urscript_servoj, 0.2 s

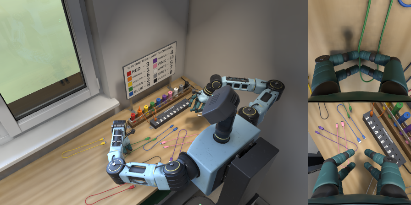R joints 84 89 -83 131 100 -62 70, 408 -234 177, 25 43 -86, 86 -51 0, 21, tips 19 -19 131, 19 19 131, -19 18 131, -19 -19 131. L joints 64 36 -76 76 71 -84 38, 540 205 4, 0 -1 -100, -100 1 0, 0, tips 19 6 110, 19 -8 110, -19 -7 110, -19 8 110. Torso joints 677. Base. Camera -286 624 1294, 56 -44 -70, -64 -77 -2
servoj([1.4647, 1.5544, -1.4506, 2.2830, 1.7516, -1.0817, 1.2188]) # right
rq_move(207) # right
set_thumb([0.019, -0.019, 0.131]) # right
set_index([0.019, 0.019, 0.131]) # right
set_middle([-0.019, 0.018, 0.131]) # right
set_ring([-0.019, -0.019, 0.131]) # right
servoj([1.1232, 0.6294, -1.3251, 1.3335, 1.2364, -1.4582, 0.6696]) # left
rq_move(255) # left
set_thumb([0.019, 0.006, 0.110]) # left
set_index([0.019, -0.008, 0.110]) # left
set_middle([-0.019, -0.007, 0.110]) # left
set_ring([-0.019, 0.008, 0.110]) # left
set_torso([0.677])
set_base([0.000, 0.000, 0.0000])

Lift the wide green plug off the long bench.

rq_move(206) # right
set_middle([-0.019, 0.019, 0.131]) # right
servoj([1.1218, 0.6254, -1.3299, 1.3264, 1.2275, -1.4553, 0.6690]) # left
set_thumb([0.019, 0.000, 0.105]) # left
set_index([0.019, 0.001, 0.104]) # left
set_middle([-0.019, 0.002, 0.104]) # left
set_ring([-0.019, -0.001, 0.104]) # left
set_base([0.000, 0.000, 0.0002])
